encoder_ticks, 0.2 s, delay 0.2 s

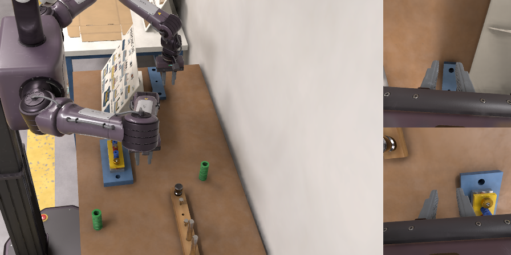R joints 102 33 -121 118 -64 -2 82, 378 -123 126, -1 0 -100, -100 -1 1, 32. L joints 105 42 -125 86 -66 13 43, 536 282 152, 0 0 -100, -100 0 0, 29. Torso joints 853. Base. Camera 224 -1217 1401, 20 68 -70, 98 -20 8
3211,2425,668,3395,1324,2027,2975,32,3244,2530,628,3025,1296,2192,2535,29,853,0,0,2048

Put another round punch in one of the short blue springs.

3209,2524,614,3245,1357,2067,2730,32,3243,2530,628,3025,1296,2192,2535,29,853,0,0,2048
